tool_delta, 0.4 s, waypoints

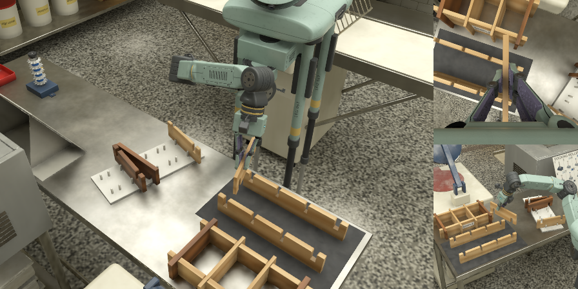R 84 845 892, -13 92 -36, -94 0 34, 9. Base. Camera 1921, 1 66 75, 100 -1 0

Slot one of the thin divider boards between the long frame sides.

R493425562485503534491 B500500500
